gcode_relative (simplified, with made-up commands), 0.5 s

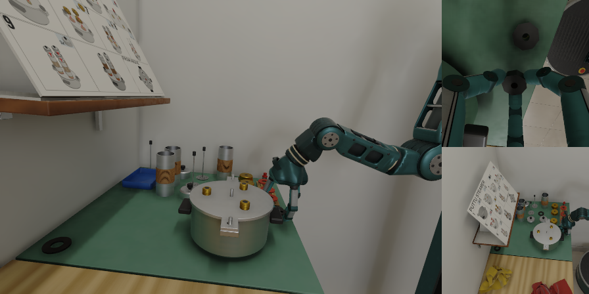R 461 -5 37, 0 0 -100, -94 34 0, 25, tips 0 -22 152, 18 10 151, -16 9 152. Base. Camera 632 569 341, 2 -97 -22, -100 -4 7

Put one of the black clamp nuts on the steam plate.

G91 G1 X0.5 Y-4.9 Z12.6 A0.5 B-0.1 C0.5 S10.1
M100 (index) 0.8 -1.1 -0.2
M100 (middle) -1.0 0.0 -0.7
